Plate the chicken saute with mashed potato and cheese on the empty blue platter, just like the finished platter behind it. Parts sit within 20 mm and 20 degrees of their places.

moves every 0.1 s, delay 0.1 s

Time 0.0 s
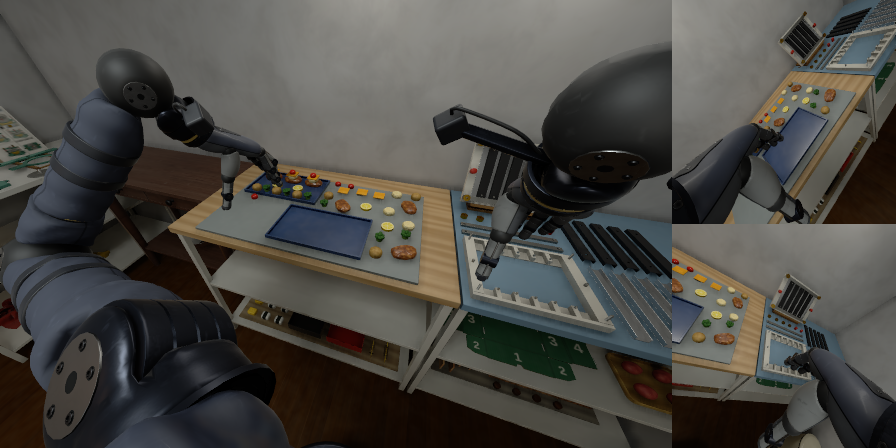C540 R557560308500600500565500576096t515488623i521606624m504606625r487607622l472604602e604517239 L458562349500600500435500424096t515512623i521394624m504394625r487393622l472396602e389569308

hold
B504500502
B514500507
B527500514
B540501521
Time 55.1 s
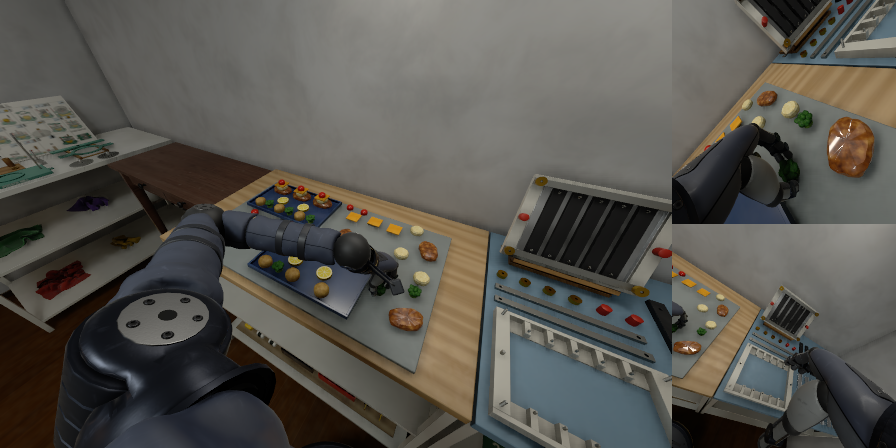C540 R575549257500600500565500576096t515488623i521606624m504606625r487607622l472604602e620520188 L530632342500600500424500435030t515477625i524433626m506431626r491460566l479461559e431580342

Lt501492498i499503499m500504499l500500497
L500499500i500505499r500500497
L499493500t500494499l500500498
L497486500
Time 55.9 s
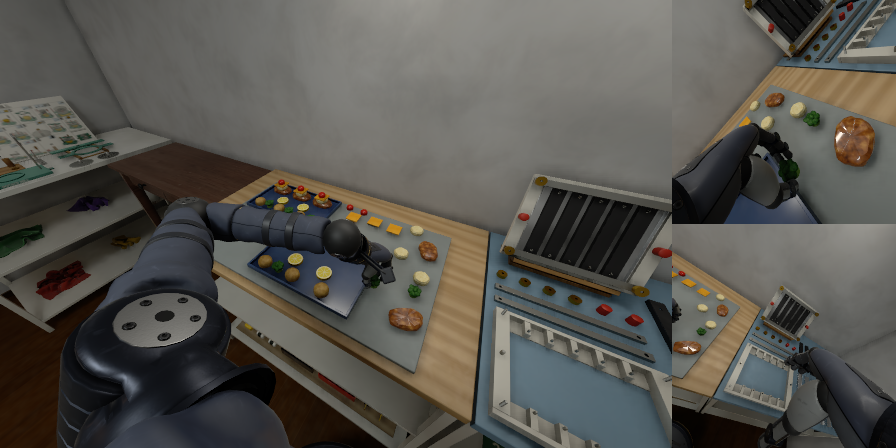C540 R575549257500600500565500576096t515488623i521606624m504606625r487607622l472604602e620520188 L521622343500600500423500436029t515476624i524433625m507432625r490459561l478460555e421572339

L450492506500502500500
L450496506500503500500
L450498506500503500500
L451499506500502500500
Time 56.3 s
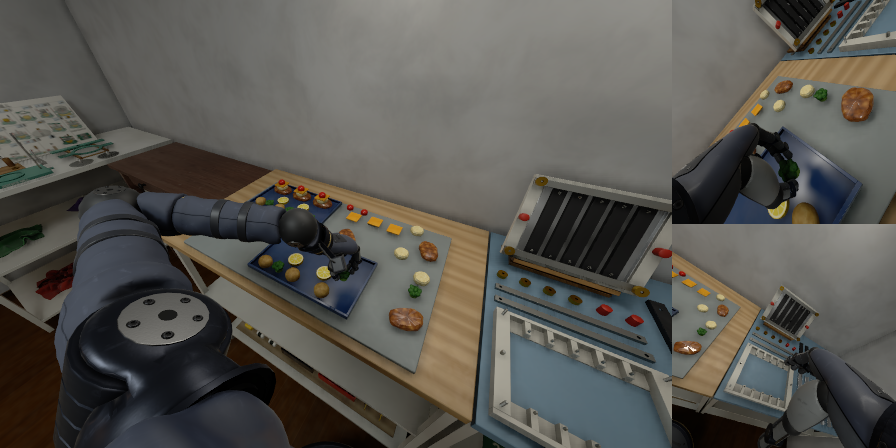C540 R575549257500600500565500576096t515488623i521606624m504606625r487607622l472604602e620520188 L499620345500600501421500439029t515476624i524433625m507432625r490459561l478460555e400557325

L452501505499502500500
L456504505499502500500t502493499r500499499
L467509505500502500500e485481474
L479512503
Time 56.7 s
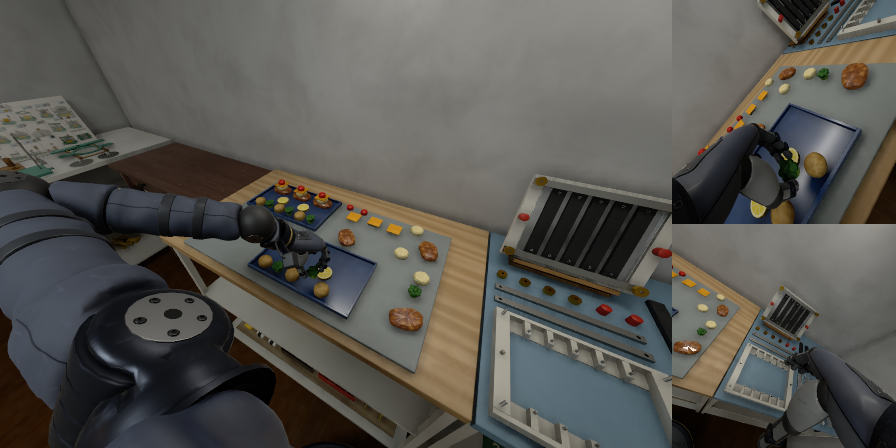C540 R575549257500600500565500576096t515488623i521606624m504606625r487607622l472604602e620520188 L481622347500600500419500442029t516477624i524433625m507432625r490459561l478459555e390545310

L490509502
hold
hold
hold
hold
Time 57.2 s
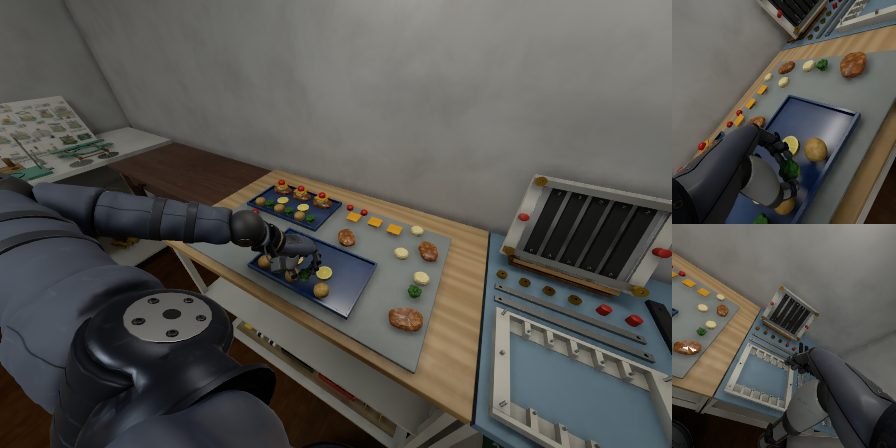C540 R575549257500600500565500576096t515488623i521606624m504606625r487607622l472604602e620520188 L479624348500600500419500442029t516477624i524433625m507432625r490458561l478459555e390544308

L501509500
L501517500
L500517500t500493499
L500511500
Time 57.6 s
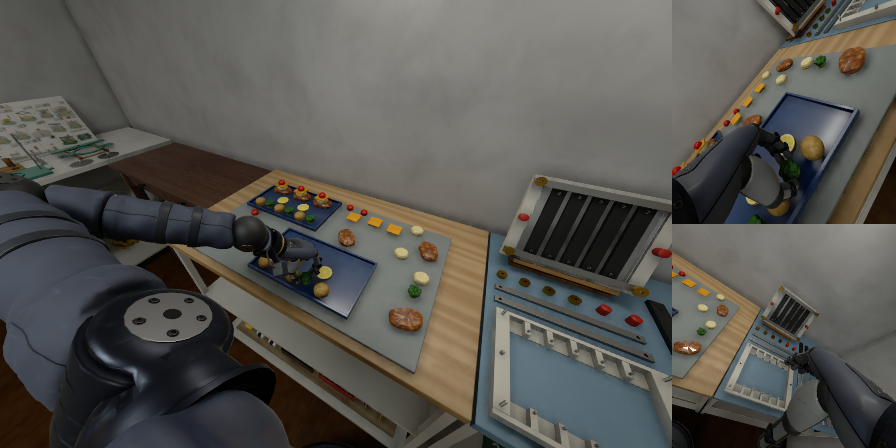C540 R575549257500600500565500576096t515488623i521606624m504606625r487607622l472604602e620520188 L479629348500600500419500442029t516477624i524433625m507432625r490458561l478459555e391546310

L500505499
hold
hold
hold
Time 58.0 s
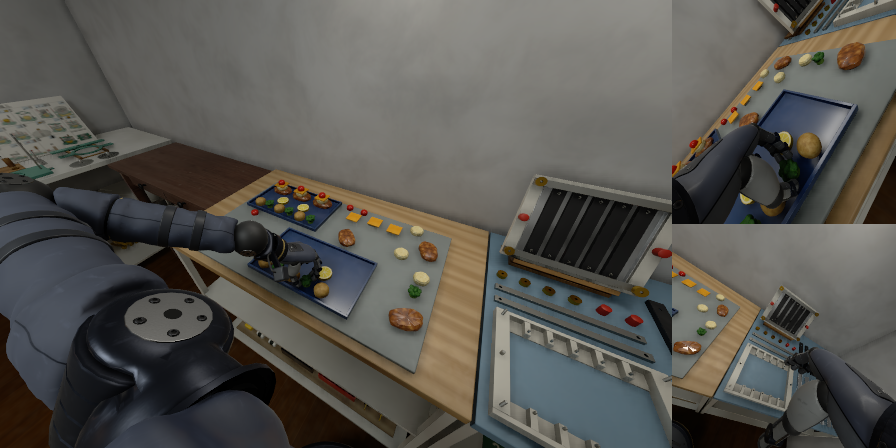C540 R575549257500600500565500576096t515488623i521606624m504606625r487607622l472604602e620520188 L479630348500600500419500442029t516477625i524433625m507432625r490458561l478459555e391546311

L500500501500501500500t500495499i499503499m500502499
L500499501500503500500t500498500i500501500m500501500
Lt500501500i500499500m500499500
Lt500502500i500498500m500498500
L500497499t500503500i500496500m500496500
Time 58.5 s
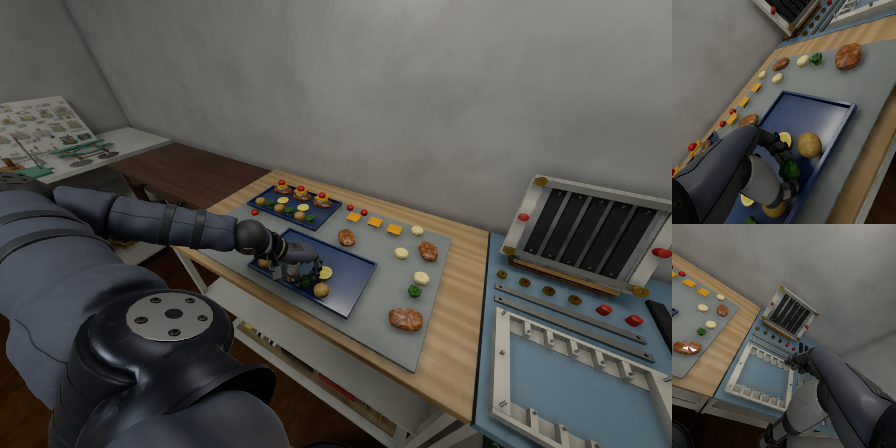C540 R575549257500600500565500576096t515488623i521606624m504606625r487607622l472604602e620520188 L479630348500600500417500444031t515478625i524432626m507431626r490458561l478459555e391546311

L500494499t500504500i500496500m500496500
L502489500t500510500i500488500m500489500r500500502l500500502
L506483500500501500500t500507500
L518481498500503500500r500500502
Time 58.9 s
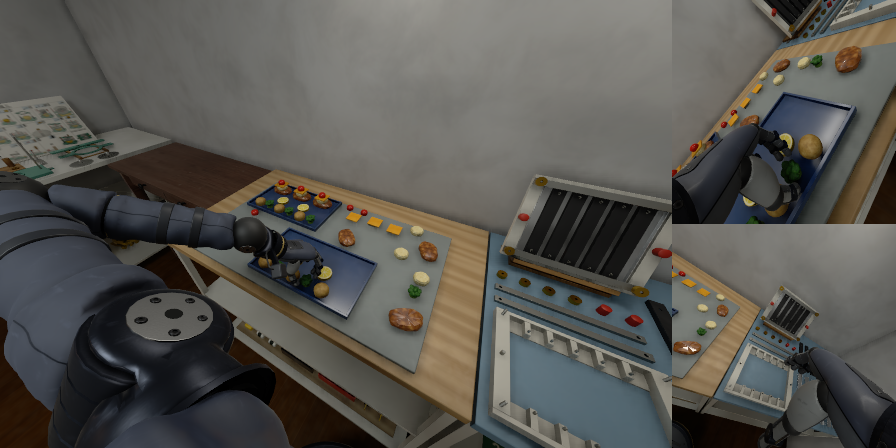C540 R575549257500600500565500576096t515488623i521606624m504606625r487607622l472604602e620520188 L480627348500600500417500444048t515485625i524423626m507422626r490459562l478460556e391545310

L533483496500505500500i499498500r500500502l500500501
L546489495500507501500r500500502
L553494494500509500500
L556497494500509500500r500501501l501501501
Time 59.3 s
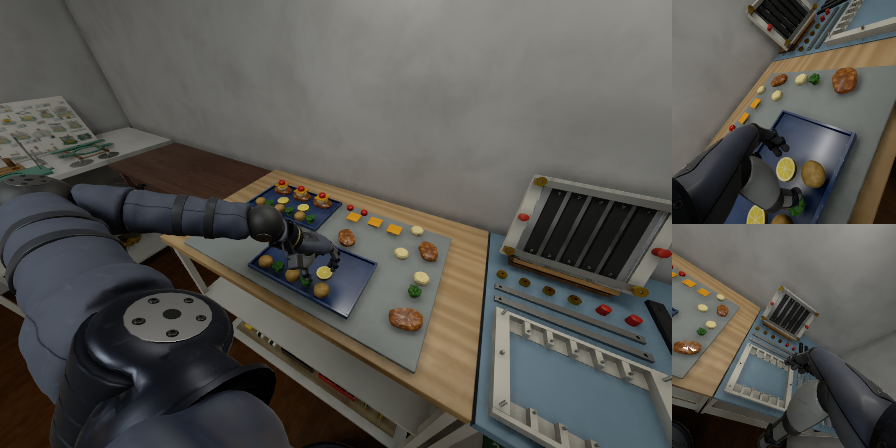C540 R575549257500600500565500576096t515488623i521606624m504606625r487607622l472604602e620520188 L492621346500600500413500450054t515487625i524419626m507419626r490459564l478460558e395551318

L556499494500509500500r500501501
L556500494500509500500
L556500494500509500500r500500501l500501501e550529531
L556501494500509499500r500500501e553524526
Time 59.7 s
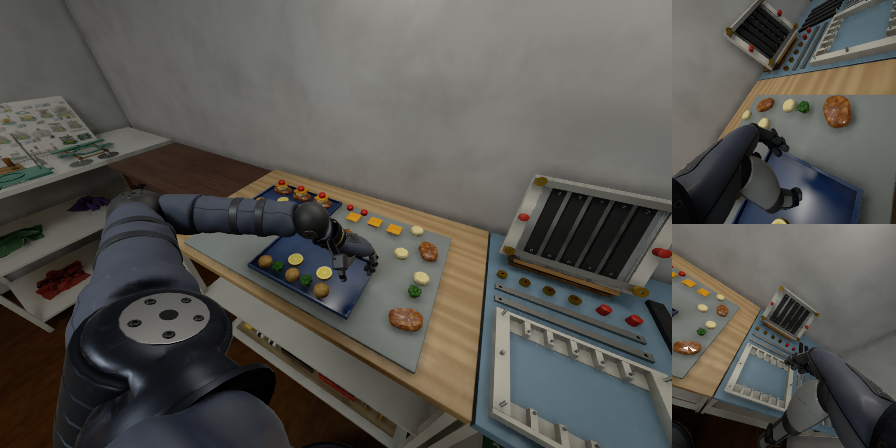C540 R575549257500600500565500576096t515488623i521606624m504606625r487607622l472604602e620520188 L519620344499600500407499464054t515487625i523419626m507419626r490459565l479461559e419570338

L555503494501509499500e554521521
L553504493501508500500e553517517
L550504494500508500500
L541504495500507499500
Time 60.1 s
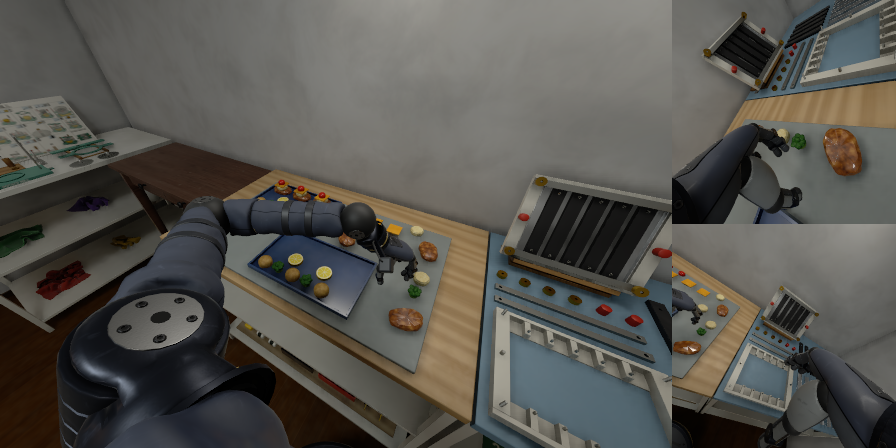C540 R575549257500600500565500576096t515488623i521606624m504606625r487607622l472604602e620520188 L542622341499600500403499476054t515487625i523419626m507419626r490460566l478461560e441578346

L530504496500505499500
L515502498
hold
hold
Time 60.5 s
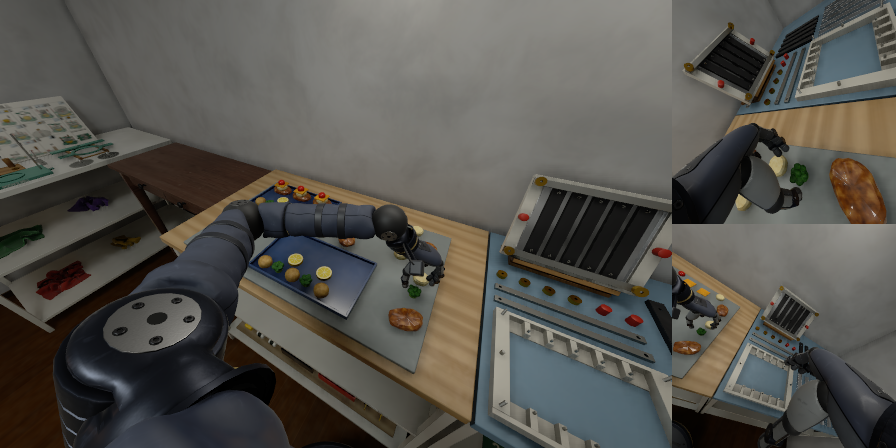C540 R575549257500600500565500576096t515488623i521606624m504606625r487607622l472604602e620520188 L553623340500600500402500482054t515487625i523419626m507419626r490460566l478461560e449580347

L500499500
hold
L500504500t500495500i500505500m500505500
L500511500
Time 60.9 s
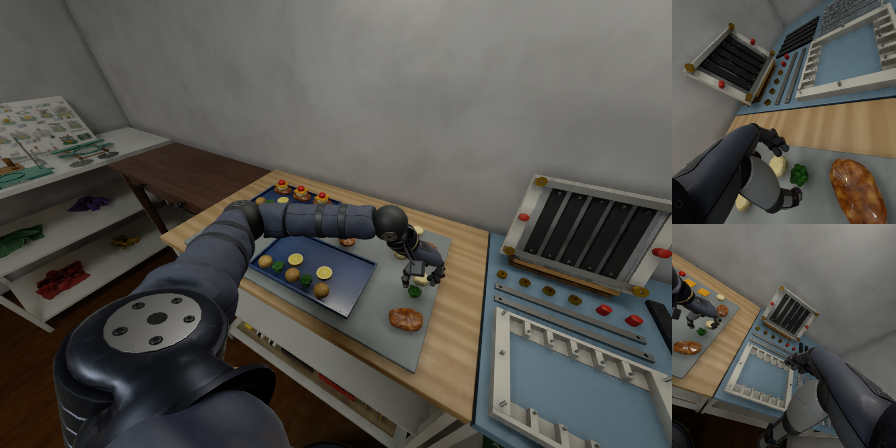C540 R575549257500600500565500576096t515488623i521606624m504606625r487607622l472604602e620520188 L553623340500600500402500482053t515487625i523419626m507419626r490460566l478461560e449580347

L499516500t500495500i500505500m500506500
L500517500t500495500i500505500m500506500
L500515500i500506500m500506500
L500511500t500496500i500506500m500506500
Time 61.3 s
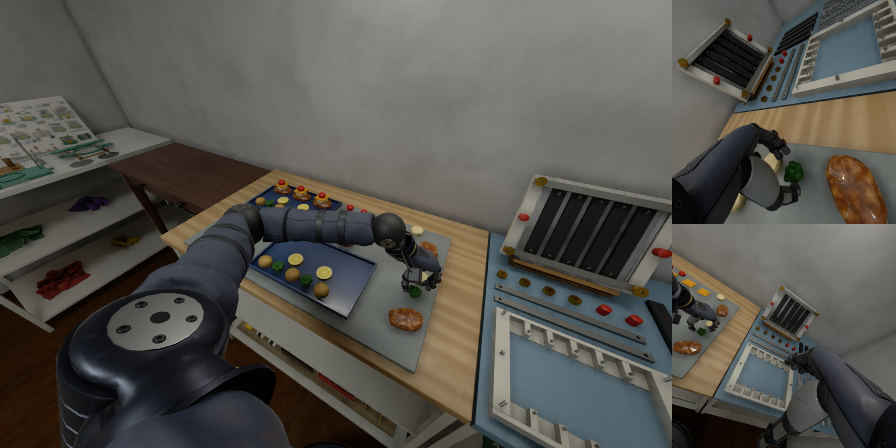C540 R575549257500600500565500576096t515488623i521606624m504606625r487607622l472604602e620520188 L553629340500600500402500482039t515481625i523426626m507427626r490460566l478461560e449583346

L500507500t499495500i500506500m500506500
Lt499495500i500506500m500506500
Lt500500499i500506500m500501500
Lt500496499i500502499m500502499
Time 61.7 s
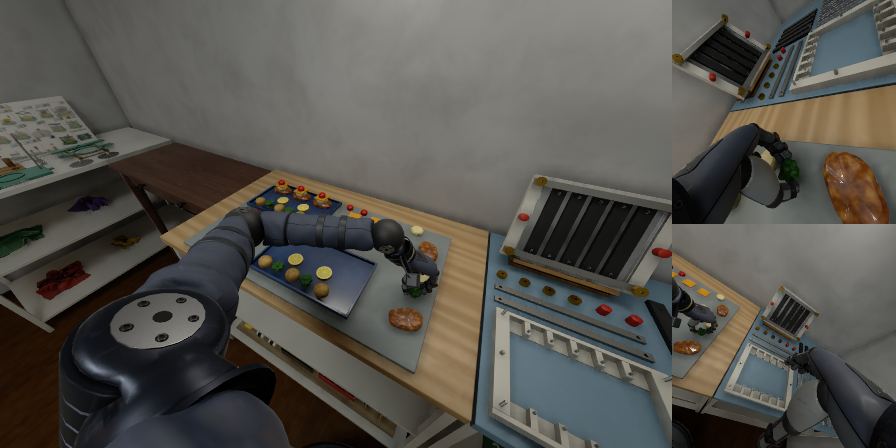C540 R575549257500600500565500576096t515488623i521606624m504606625r487607622l472604602e620520188 L553632340500600500402500482030t515478625i524433626m507432626r490460566l478461560e449584345

Lt501493499m500503499r500500498l501499498
Lt501492499r500500497
Lt501494499i500502500r500500497l501500497
Lr500500497l500500498
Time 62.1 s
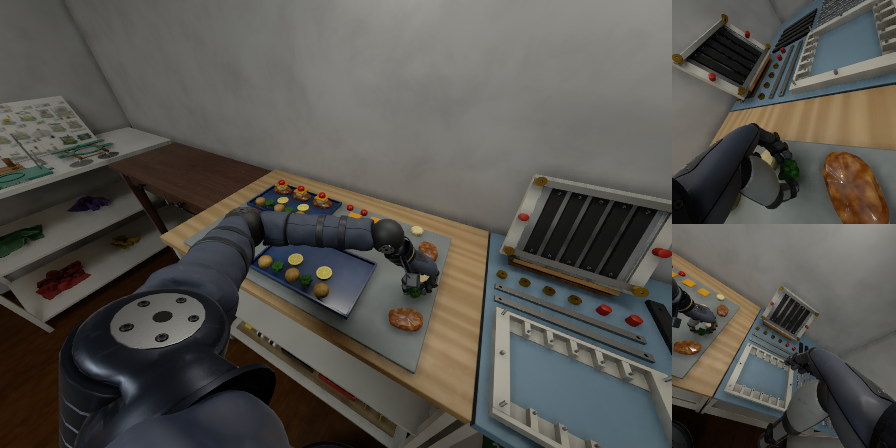C540 R575549257500600500565500576096t515488623i521606624m504606625r487607622l472604602e620520188 L553632340500600500402500482030t515477625i524433625m507432626r490459564l479460558e449584345

hold
L500496500
L499490500
L494482499
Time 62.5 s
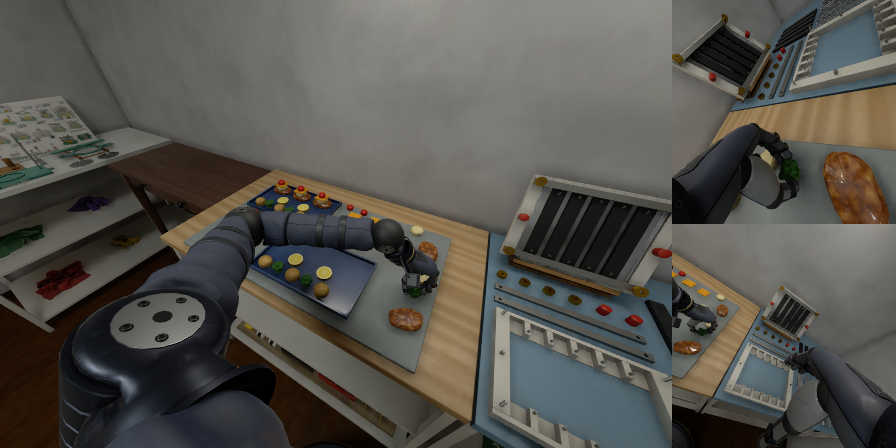C540 R575549257500600500565500576096t515488623i521606624m504606625r487607622l472604602e620520188 L553631340500600500402500482030t516477624i524433626m507432626r490460562l479461556e449583346

L485477498t500495499r500499499l500499499
L472478498
L460485497
L453492496
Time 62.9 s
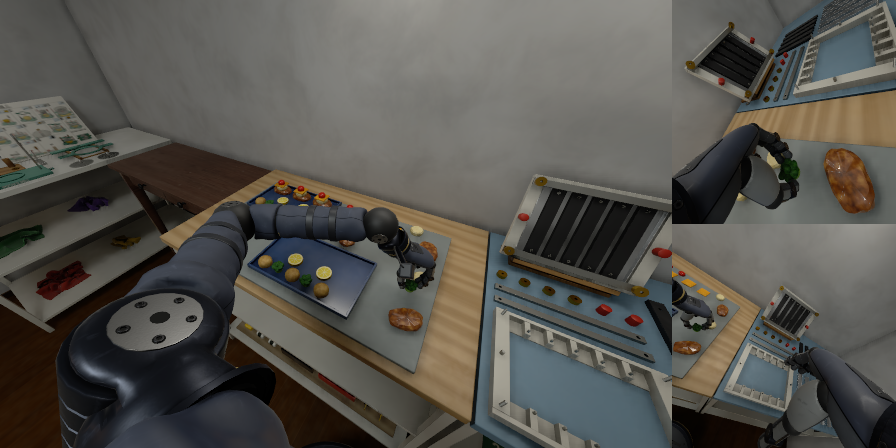C540 R575549257500600500565500576096t515488623i521606624m504606625r487607622l472604602e620520188 L544622339500600500402500482030t515477624i524433626m507432626r490459561l478460555e438578345

L451497495
L450501495
L451502496
L452503496
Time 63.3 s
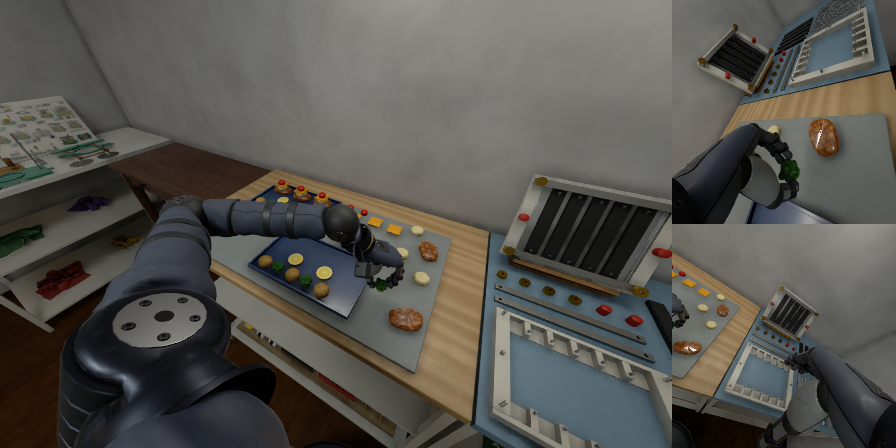C540 R575549257500600500565500576096t515488623i521606624m504606625r487607622l472604602e620520188 L523621337500600500402501482030t515477624i524433626m507432626r490459561l478460555e416570337

L453504496
L459505496
L468505497
L480504498
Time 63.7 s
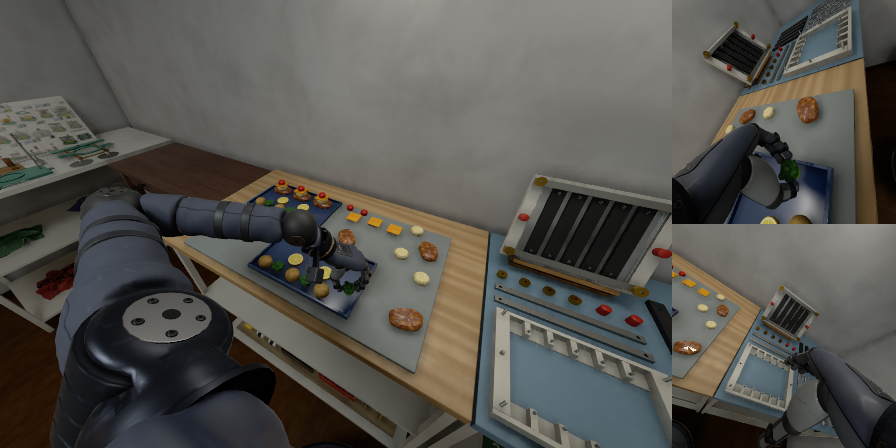C540 R575549257500600500565500576096t515488623i521606624m504606625r487607622l472604602e620520188 L505623336501600500402501482030t515477624i524433626m507432626r490459561l478460555e401559326

hold
hold
hold
hold
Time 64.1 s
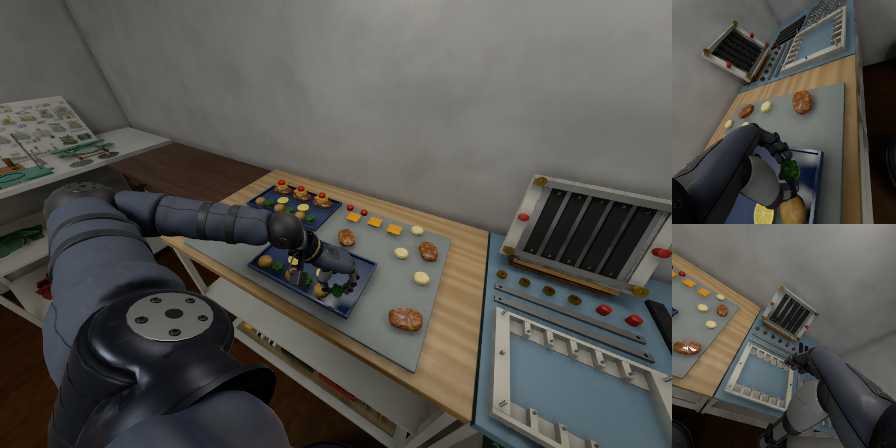C540 R575549257500600500565500576096t515488623i521606624m504606625r487607622l472604602e620520188 L501624335500600500402500482030t515477624i524433626m507432626r490459561l478460555e400557324

L499509500
L499517500
L500516500
L500511500
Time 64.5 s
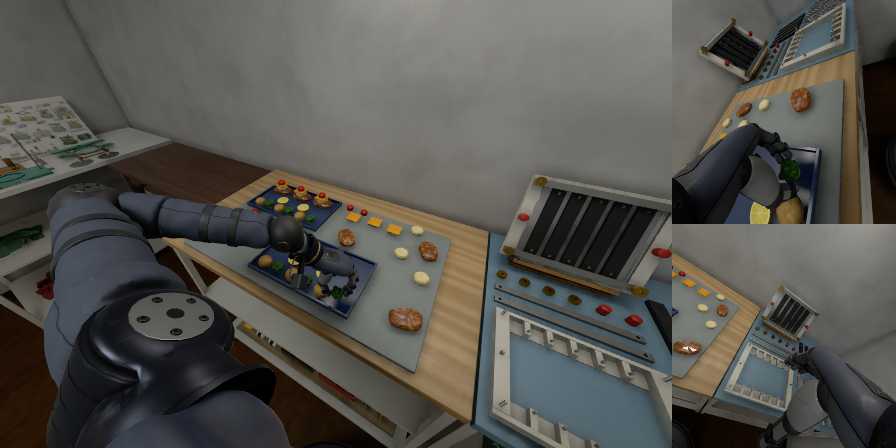C540 R575549257500600500565500576096t515488623i521606624m504606625r487607622l472604602e620520188 L501628335500600500402500482030t515477624i524433626m507432626r490459561l478460555e401558325

L500505500
hold
L500500500
hold
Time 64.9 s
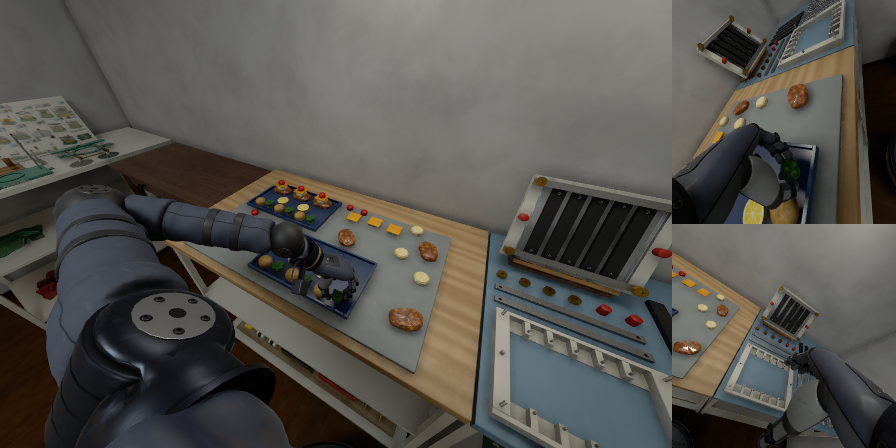C540 R575549257500600500565500576096t515488623i521606624m504606625r487607622l472604602e620520188 L501630335500600500402500482030t515477624i524433626m507432626r490459561l478460555e401559325

Lt500496500
L500500500500502500500t500499500i500501500m500501500
L500500500500503500500t500501500i500499500m500499500
L500499500t500502500i500497500m500497500
Lt500503500i500496500m500496500
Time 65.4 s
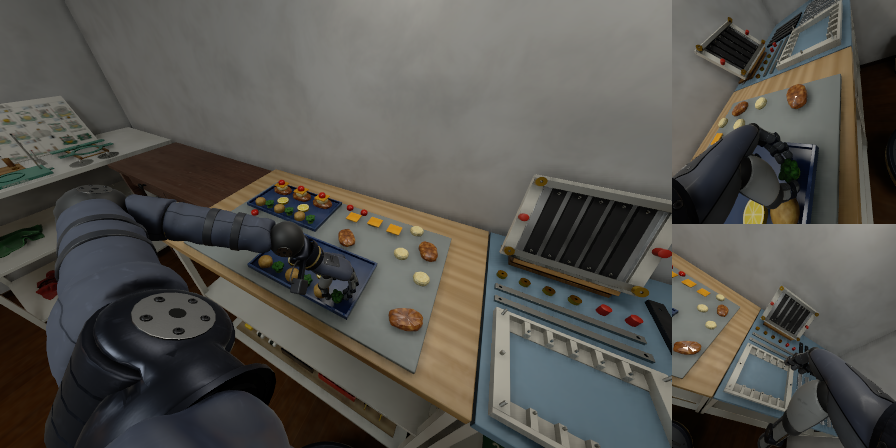C540 R575549257500600500565500576096t515488623i521606624m504606625r487607622l472604602e620520188 L501630335500600500401500484032t515479625i524433626m507432626r490459561l478460555e401559325

L500497500t500504500i500495500m500495500
L500495500t500511500i500487500m500488500r500500502l500500502
L500489501t500517499i500481499m500482499r500501503
L501484505t500512499r500501503
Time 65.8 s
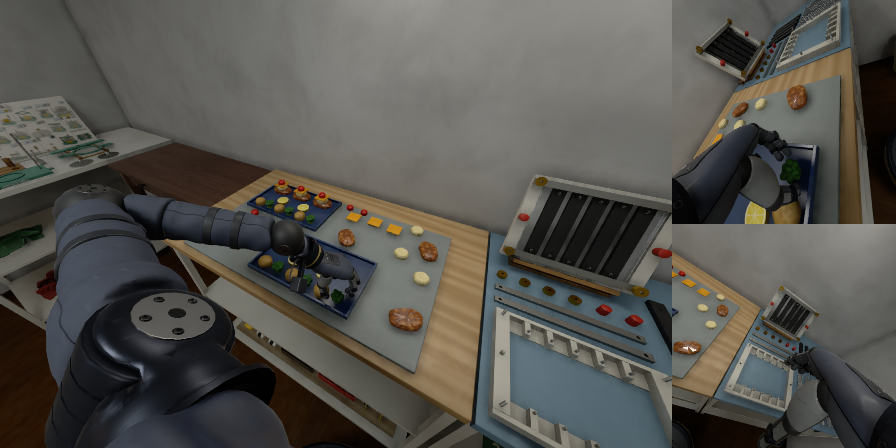C540 R575549257500600500565500576096t515488623i521606624m504606625r487607622l472604602e620520188 L501629335500600500401500484051t515487625i524422626m507421626r490459562l478460556e400558325

L503482518t500506500r500500502l500500502
L504484532r500500502
L506490544r500500502
L507496551l501501501
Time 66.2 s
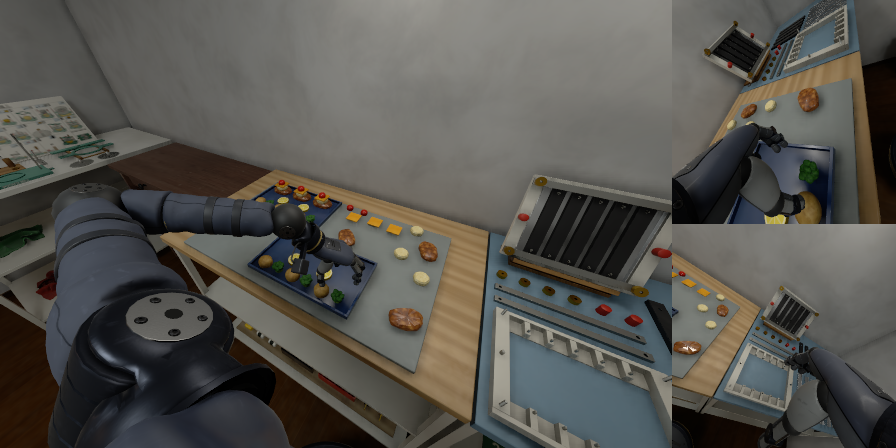C540 R575549257500600500565500576096t515488623i521606624m504606625r487607622l472604602e620520188 L502622345500600500401500484071t515496625i524410625m507410625r490460565l478460558e402560327

L508500554
L508502554
L507503553e523512517
L507504553
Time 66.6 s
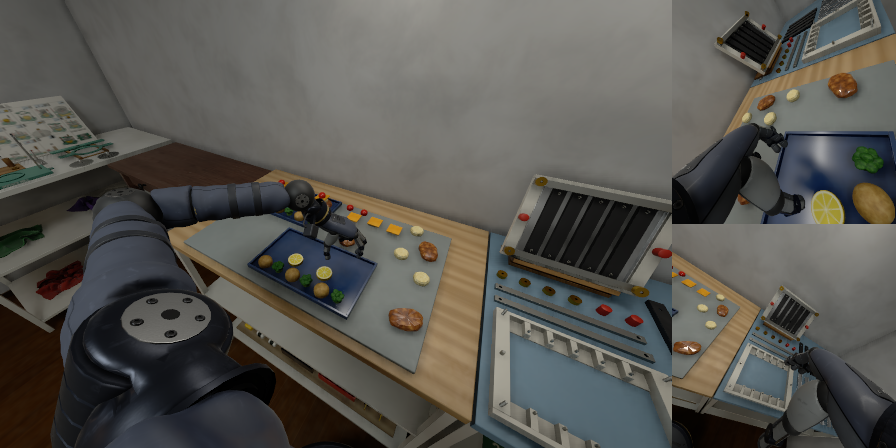C540 R575549257500600500565500576096t515488623i521606624m504606625r487607622l472604602e620520188 L505622368500600499401500484071t515496625i524410625m507410625r490460566l479461559e411566334

L507504552
L507506548
L505505539
L503504529
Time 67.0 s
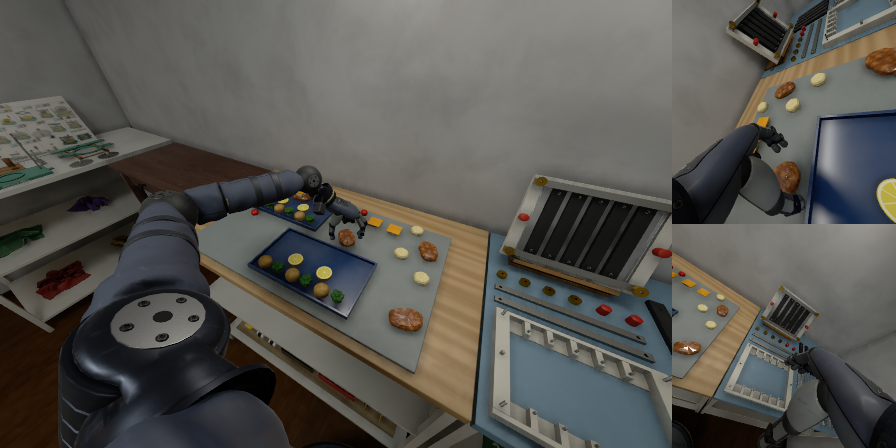C540 R575549257500600500565500576096t515488623i521606624m504606625r487607622l472604602e620520188 L508624389500600499401500485071t515496625i524410625m507410625r490460566l479461559e423571340

L502502515
L501501505
hold
hold
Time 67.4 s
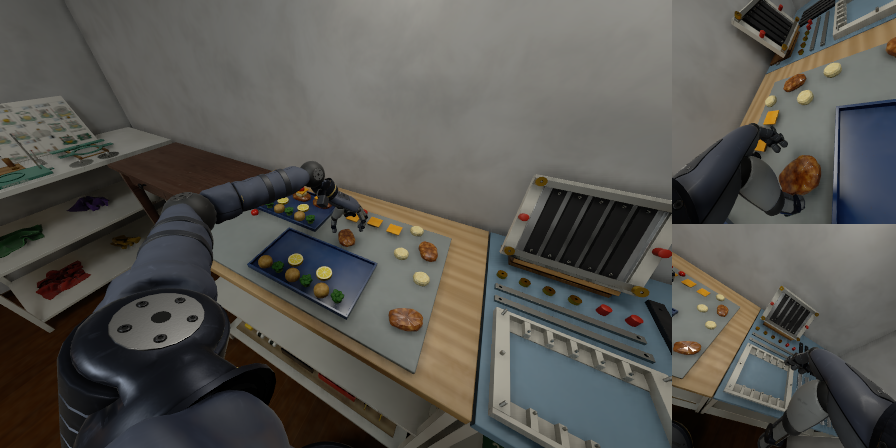C540 R575549257500600500565500576096t515488623i521606624m504606625r487607622l472604602e620520188 L509625395500600500401500484071t515496625i524410625m507410625r490460566l479461559e426572342

L499507499t500497499i500506500m499504500
L499515499t500496499i500507500m499505500
L500519500t500495500i500507500m500505500
L501518500501500500500t500494500i500506500m500505500
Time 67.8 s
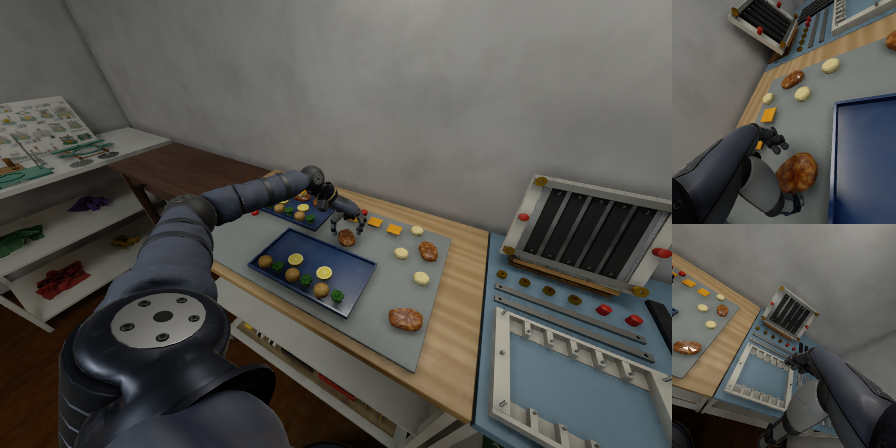C540 R575549257500600500565500576096t515488623i521606624m504606625r487607622l472604602e620520188 L509630395500600500401500484062t515492624i524417625m506415625r490460566l479461559e426574341

L500514500t500494500i500506500m500505500
L500508500t500495500i500505500m500505500
Lt499500500i500505500m500505500
L500502500i499499500m500505500
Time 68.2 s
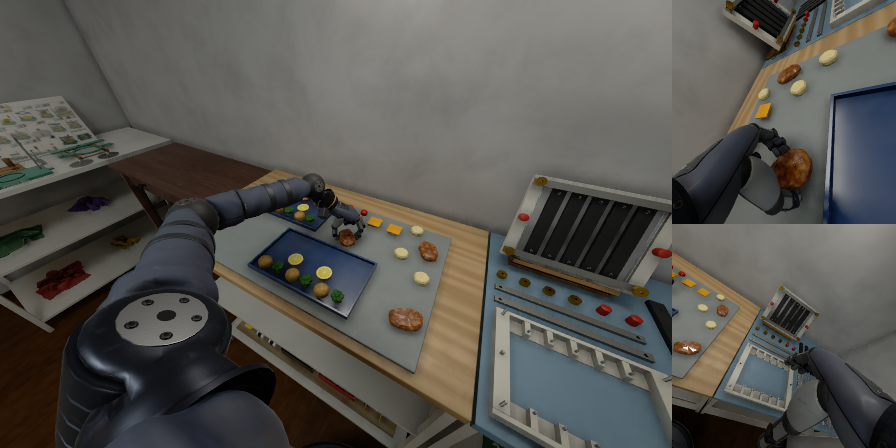C540 R575549257500600500565500576096t515488623i521606624m504606625r487607622l472604602e620520188 L509634395500600501401500484052t515488624i524422625m506421625r490460566l479461559e426575341

L499501500t500499500i499500500m501500500
Lt501493500i499502500m500500499r500500499
Lt501492500m500501500r500500497l500500497
Li500503500m499503500
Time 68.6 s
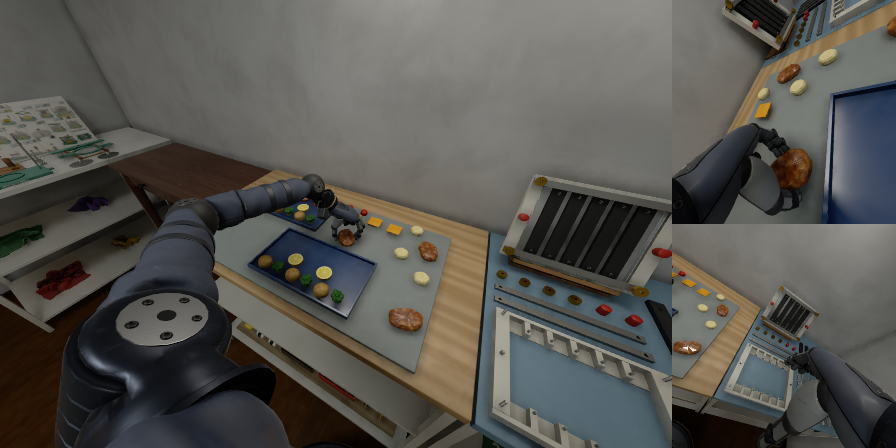C540 R575549257500600500565500576096t515488623i521606624m504606625r487607622l472604602e620520188 L509634395500600501401500484051t515487624i523421625m506421625r490460565l479461558e426575341

Li500504500r500500497
L501496500r500500497l500499498
L500491500r500500497l501499498
L497484500500498500500
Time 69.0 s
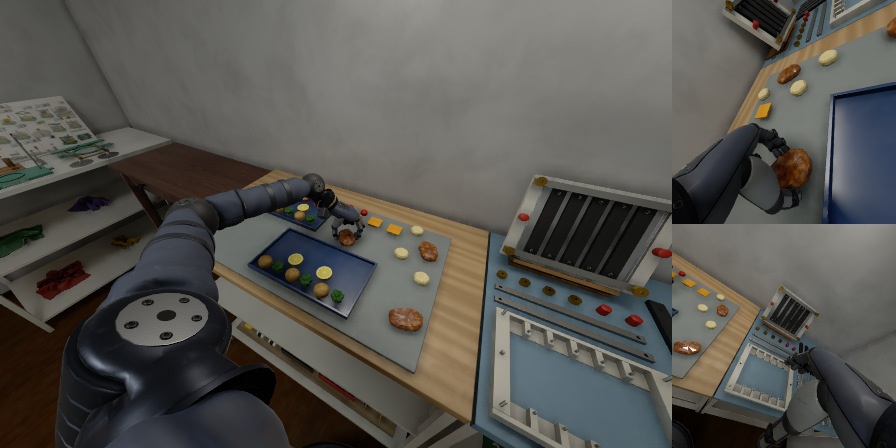C540 R575549257500600500565500576096t515488623i521606624m504606625r487607622l472604602e620520188 L509633394500600501401500484050t515487624i524422625m506421625r490460561l479460555e426575341

L492480499500495500500
L484480497500490500500r500499499l500500499
L476483496500486500500
L470489495500483500500
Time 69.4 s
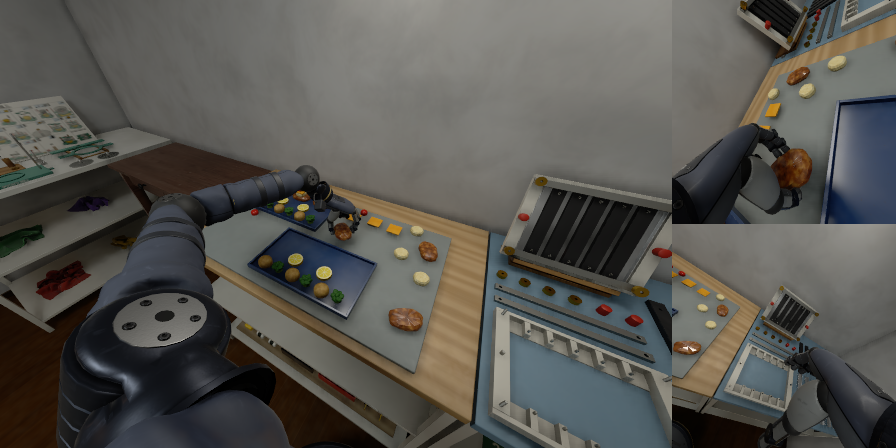C540 R575549257500600500565500576096t515488623i521606624m504606625r487607622l472604602e620520188 L502625394500600501404500471050t515487624i524422625m506422625r490459560l479460554e418570338

L468494495499482500500
L468498495499482500500
L469500495500481500500
L469501495500481500500
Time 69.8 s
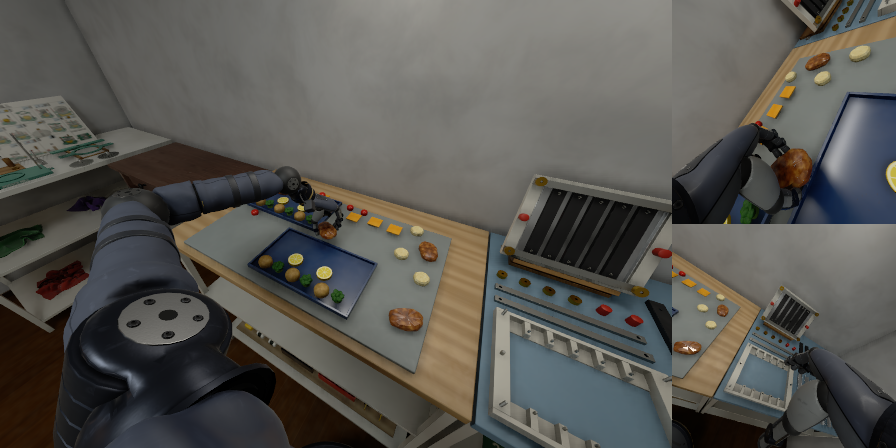C540 R575549257500600500565500576096t515488623i521606624m504606625r487607622l472604602e620520188 L489623391500600500416500446050t515487624i524422625m506422625r490459560l479460554e407563330

L468501495500481500500
L468502495500481500500
L468503495500481500500
L470503495500482500500
